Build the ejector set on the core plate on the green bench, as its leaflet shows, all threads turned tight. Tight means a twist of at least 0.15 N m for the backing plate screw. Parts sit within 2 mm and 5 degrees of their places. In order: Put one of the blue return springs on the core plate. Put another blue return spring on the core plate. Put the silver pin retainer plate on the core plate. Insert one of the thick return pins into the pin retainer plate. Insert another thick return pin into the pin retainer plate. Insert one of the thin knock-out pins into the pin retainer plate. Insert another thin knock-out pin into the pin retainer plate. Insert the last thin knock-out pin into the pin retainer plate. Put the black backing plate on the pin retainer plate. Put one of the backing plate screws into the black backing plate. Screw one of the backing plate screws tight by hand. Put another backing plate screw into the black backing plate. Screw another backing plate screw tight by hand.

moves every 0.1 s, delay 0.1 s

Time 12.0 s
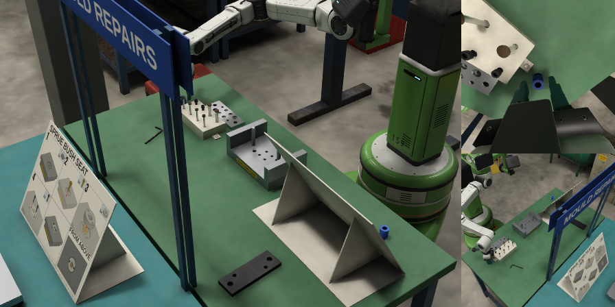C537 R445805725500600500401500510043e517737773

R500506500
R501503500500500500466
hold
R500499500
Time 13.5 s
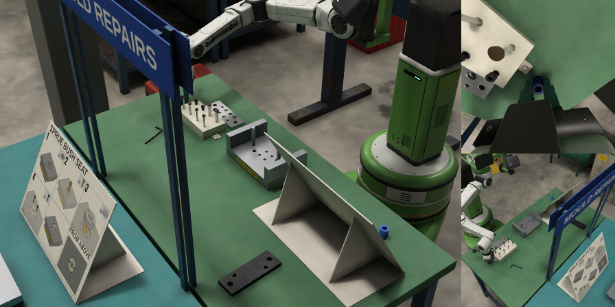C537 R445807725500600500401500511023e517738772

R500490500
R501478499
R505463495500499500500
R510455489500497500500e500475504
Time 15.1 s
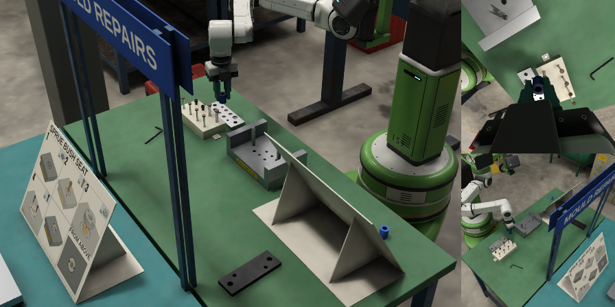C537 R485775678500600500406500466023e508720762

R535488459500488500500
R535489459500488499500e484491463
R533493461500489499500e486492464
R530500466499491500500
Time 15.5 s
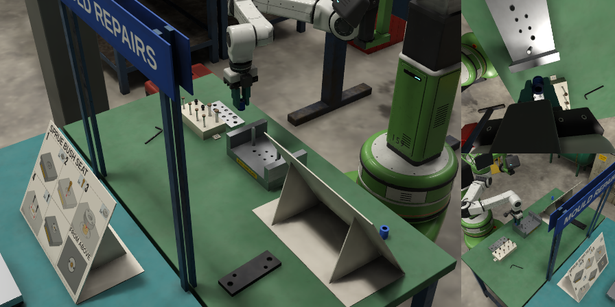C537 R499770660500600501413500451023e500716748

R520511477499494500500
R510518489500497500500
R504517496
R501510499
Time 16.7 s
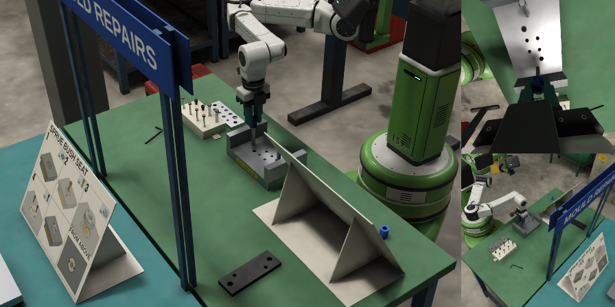C537 R507780651500600500417500444023e496722736

R500519500
R500526500e501514500
R500530500e501517500
R501530500e501518500
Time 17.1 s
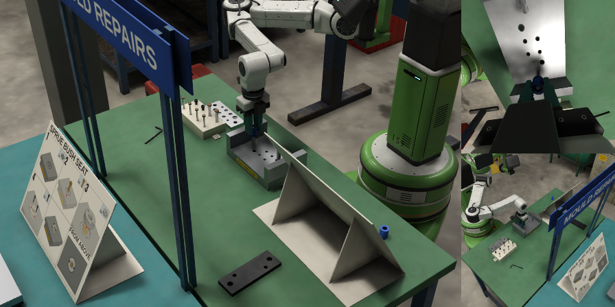C537 R507790651500600500417500444023e496727736

R501523500e501516501
R500511500e501508501
Re500501501
R500502500
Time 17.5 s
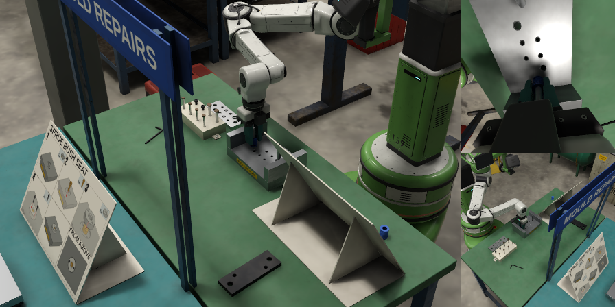C537 R507798651500600500417500444023e497733736

hold
hold
R500500500500500499512
hold
hold
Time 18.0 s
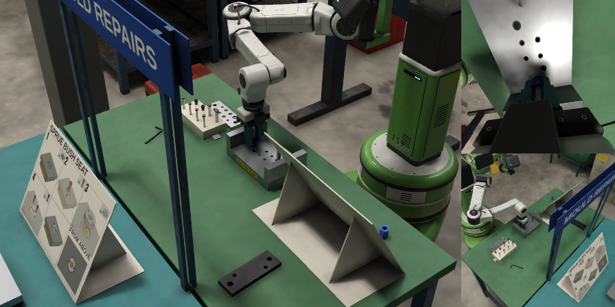C537 R507798651500600500417500444023e497733736

hold
hold
hold
R500498500
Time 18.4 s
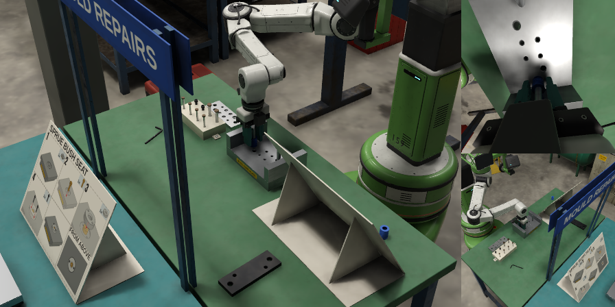C537 R507799651501600500417501444035e497733736

R500489500
R501479500
R501464500
R502454499500499500500
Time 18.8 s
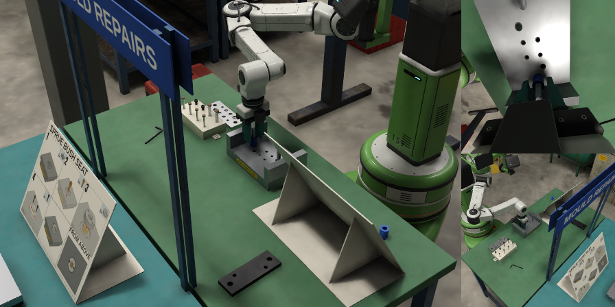C537 R507794651501600500417500444035e497730736

R509457491500497500500
R518469481500495500508e495478478
R527486470500493500500e494486462
R534499463500492500500
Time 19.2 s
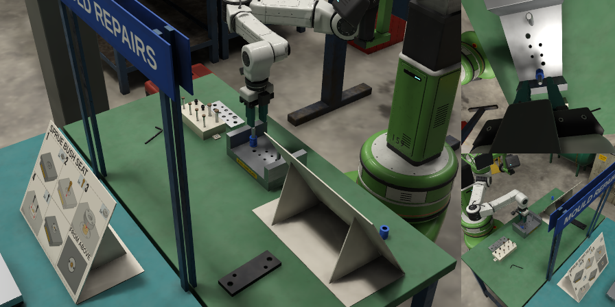C537 R511777647500600500420500441035e495720732

R538506460500491500500
R538505460500490500500
R537507460500490500500e502503447
R537507460499490500500e506502447
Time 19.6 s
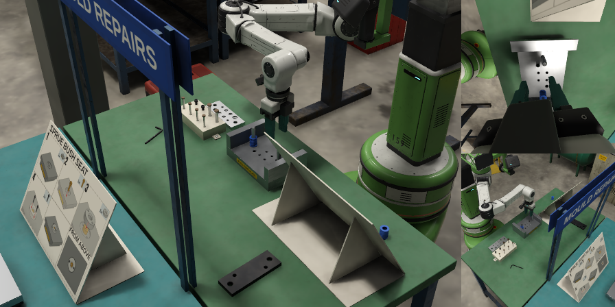C537 R526778630500600500428500430043e493720709

R538507460499491500500e510503446
R538507461500491499500
R537506461500490500500
R537506460499490500500
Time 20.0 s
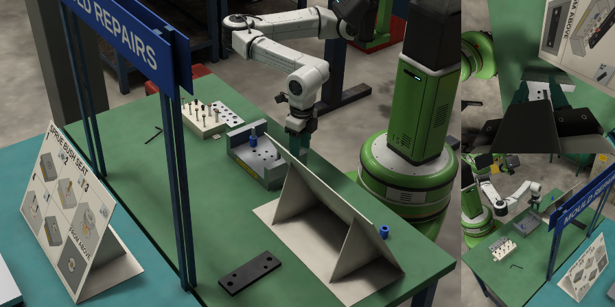C537 R542781612500600500439500421043e497722686

R537506460499490500500e523503451
R537506461500491500500e526503453
R538506460500491500500e529502454
R538507460499490500500
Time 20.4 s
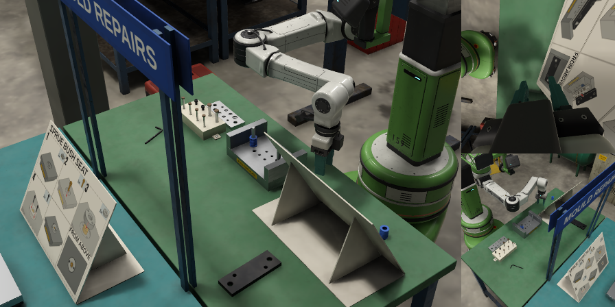C537 R558784595500600501451500413043e507723664

R537506460499490500500
R537506461499491500500
R537506460499491500500e539504464
R537506460499490500500e541501467
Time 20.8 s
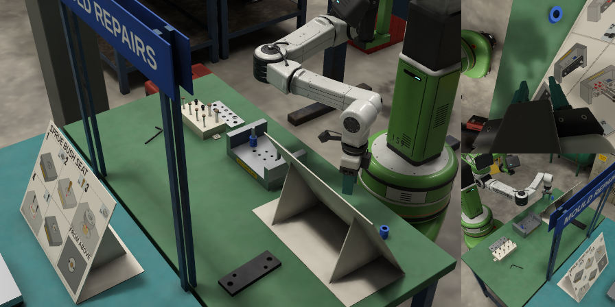C537 R574787577500600501464501407043e521726646

R536506461499490500500e544503469
R533507465499491500500e542504474
R525510474499494500500e533505482
R515513483499496500500
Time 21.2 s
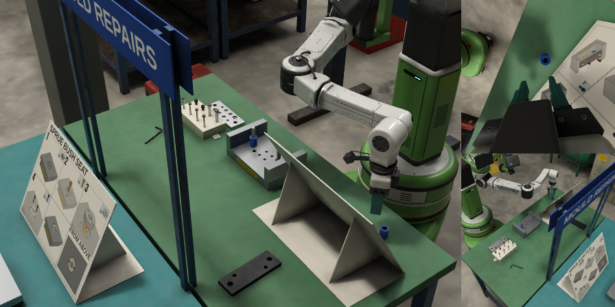C537 R589790561500600500478500402043e540727631

R506512491
R502509497
R500504500
R499501500
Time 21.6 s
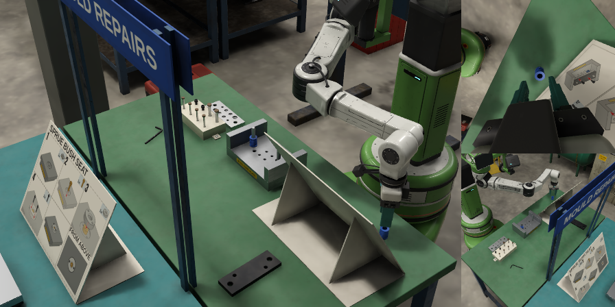C537 R593795556500600500482500402043e547730628

R499500500
hold
hold
R501506499
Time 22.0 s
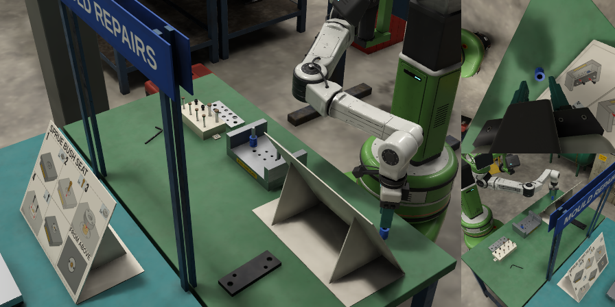C537 R593796556500600500481500402043e546730628

R501513497
R501519497
R500521498500500500460
R501518500500500500460
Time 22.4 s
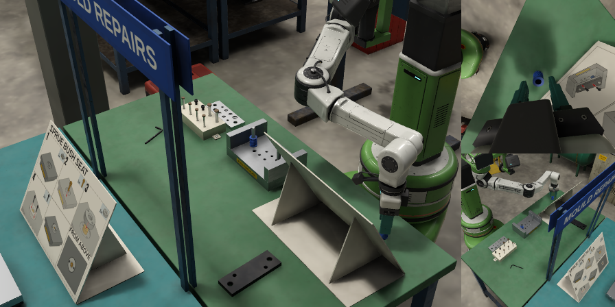C537 R594802555500600500481500402043e548733628

R501513500500500500460
R500507500
R500502500500500500467e500498499
hold
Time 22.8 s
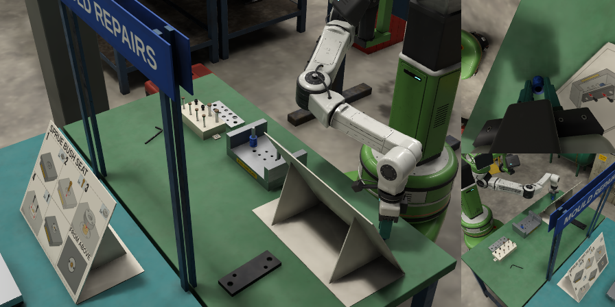C537 R594807555500600500481500402024e549737628

hold
hold
hold
R500491501
R498481502500501500500
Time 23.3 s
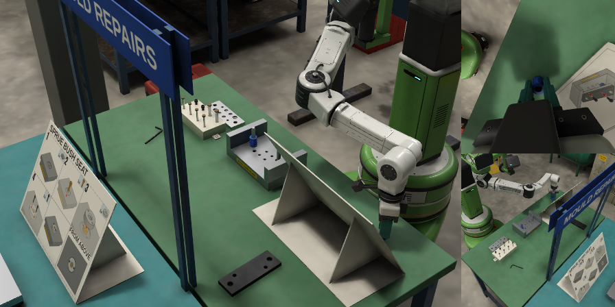C537 R594806555500600500481500402023e549736628

R490475509500503500500
R481474519500506500500
R472478528500509499500e461487519
R466484533501511499500e456489527
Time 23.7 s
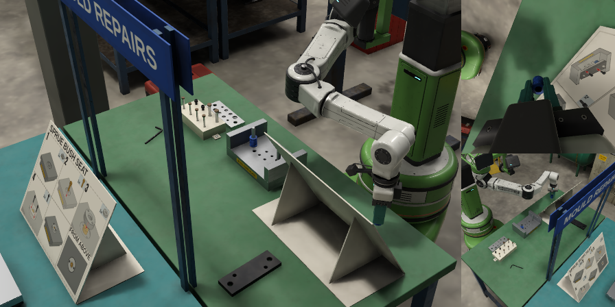C537 R588796561500600499475499403023e542732631

R463487536501512500500e457492530
R463487536501512500500e459493533
R463487536501512500500e462493534
R463486536501512500500e465491535
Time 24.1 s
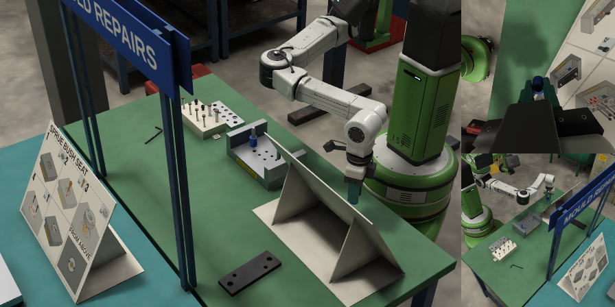C537 R573790576500600499459500409023e524728644

R464487537501512500500e466493539
R463487536501512500500e469493540
R463487536501512500500e471492542
R463487536501512500500e473492542
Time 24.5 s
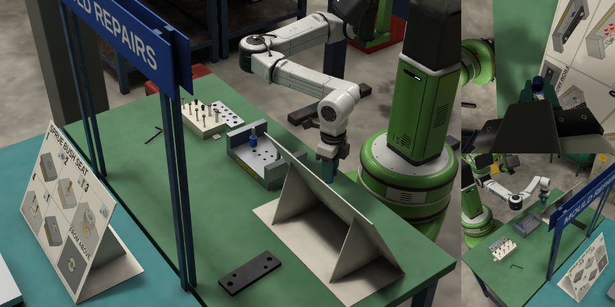C537 R559785590500600500445500416023e509725660

R463487536500512500500e477493544
R464487536500512500500
R464487536501512500500
R464487535501512500500e486492545
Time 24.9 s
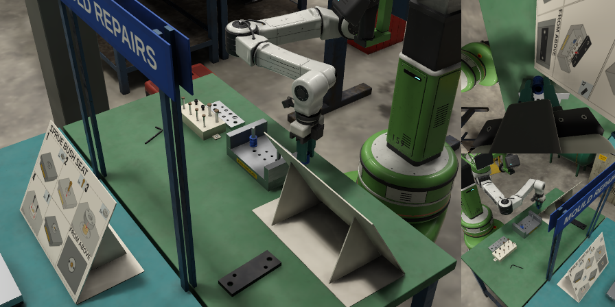C537 R542779607500600499429500429023e499722680

R466488533501511500500e489489544
R471490530500510500500
R479498521500507500500
R486506513501505500500
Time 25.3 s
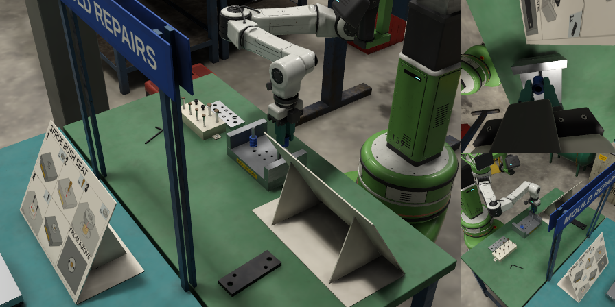C537 R528775621501600499419500441023e494719699

R493509506
R498507502
R500504500
R500502500
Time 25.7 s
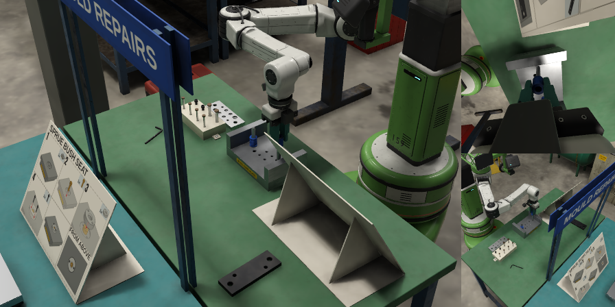C537 R526778623501600500417501444023e494720703

hold
hold
hold
R500504500
R500508501
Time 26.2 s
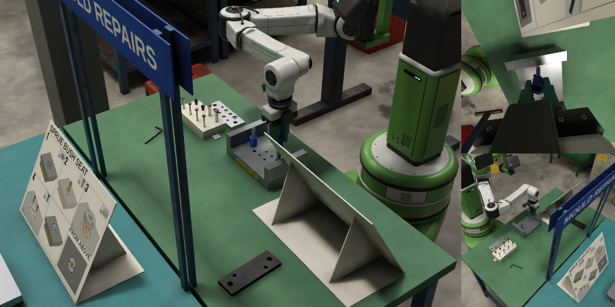C537 R525779623501600500417501444023e494721703

R500511501
R500513500499500501500
R500520500
R501527500500500500500
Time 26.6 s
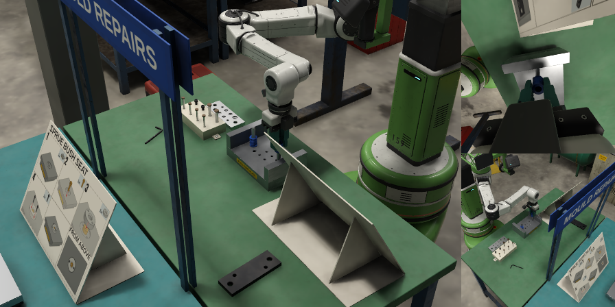C537 R525784623500600500417500444023e494724704

R500529500e501516499
R500527500e501514500
R500519500e501511500
R501511500e501507499
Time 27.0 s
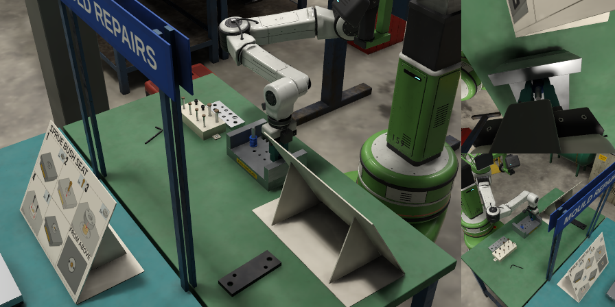C537 R525796623500600500417500444023e494731703

Re500503501
hold
R500500500
hold
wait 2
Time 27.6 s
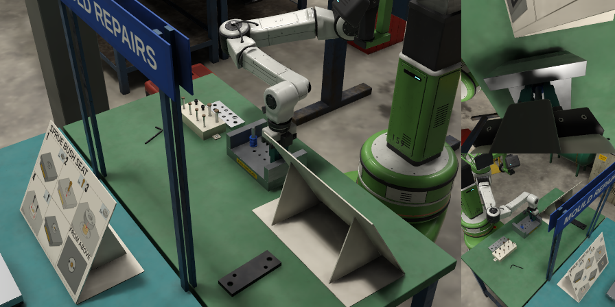C537 R525798623500600500417500444023e494733703

R500500500500500500512
hold
hold
hold
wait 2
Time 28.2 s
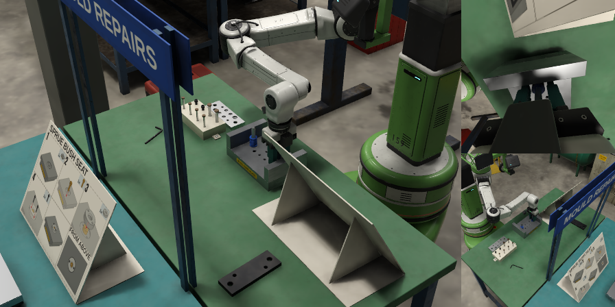C537 R525798623500600500417500444035e494733703

R500494501
R500485501
R500473501
R499460501e498473502
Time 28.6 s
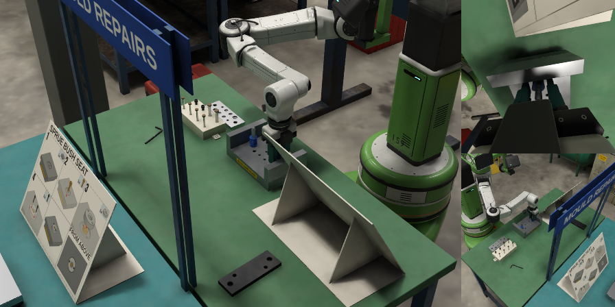C537 R525795623500600500417500444035e494731704

R495461509500500500530
R489474522
R482489534
R477498543
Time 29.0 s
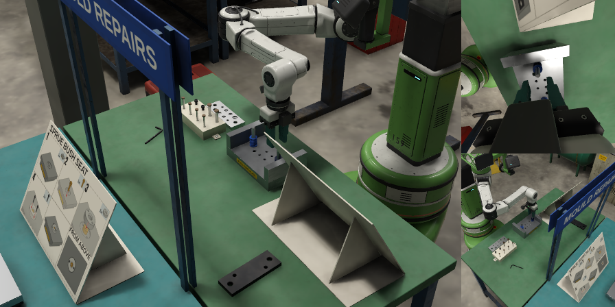C537 R523781628500600500417500444035e493722709

R475503548e504501556
R475504549e508500557
R475504548e512501555
R475505548e515502554
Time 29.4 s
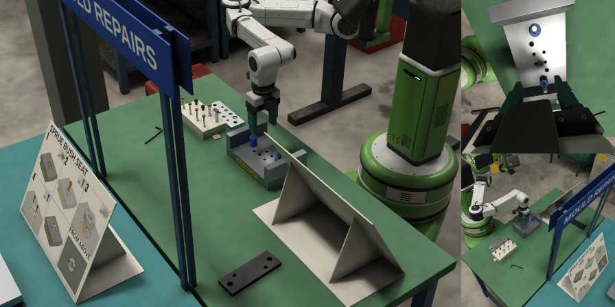C537 R513781648500600499417500444065e495722733

R474503549
R474503549
R475504548
R475504548
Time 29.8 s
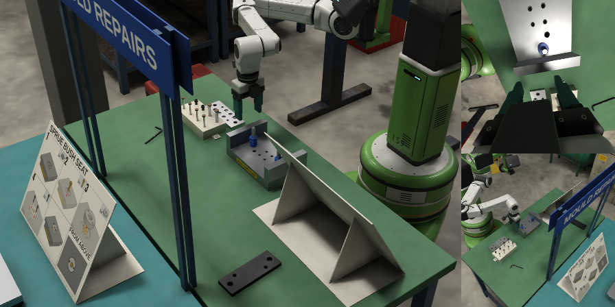C537 R502783669500600499417500444065e504724755

R474504548e527498541
R474504548
R475506547
R477511543
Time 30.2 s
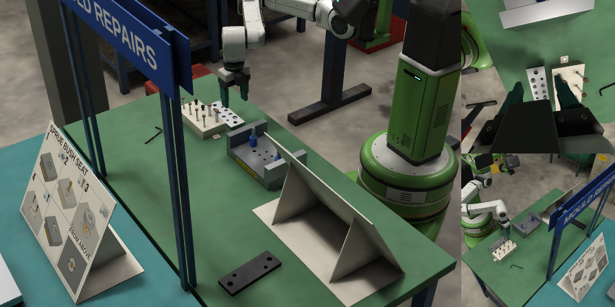C537 R491785690500600499417500444065e516724773

R483517533
R490521519
R496520508
R499514502
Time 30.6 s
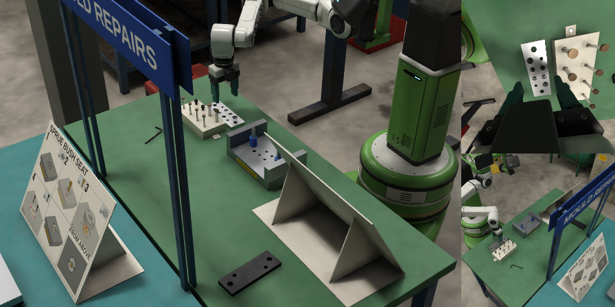C537 R484792704500600499417500444065e524729781

R500507500
R500503500
hold
hold
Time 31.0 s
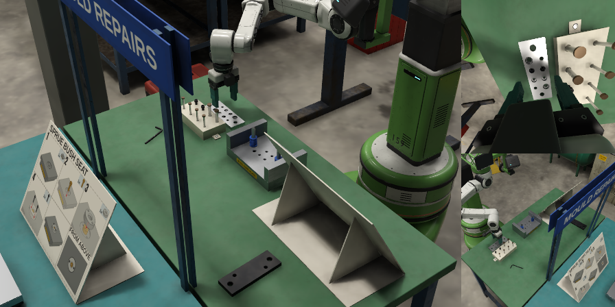C537 R483796705500600500417500444065e524732781

hold
R500506500500501500500
R501513500e500505499
R501517500
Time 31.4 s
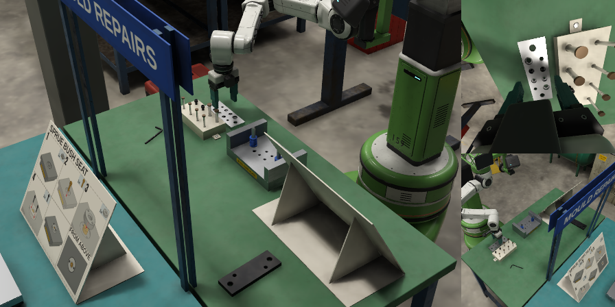C537 R484798705500600500417500444065e524732781

R501517500
R500517500
R500515500
R501512500
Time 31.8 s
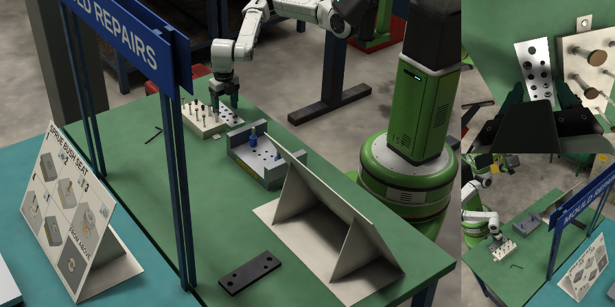C537 R484805705500600500417500444065e524736780

R502509501
R501507501
R501506501
hold
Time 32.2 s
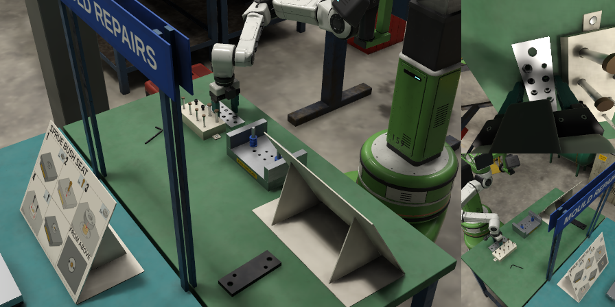C537 R484809705500600500417500444065e525739780

R500501500
R500500500500500500460
R500500500500500500460
R500499500500500500460
hold
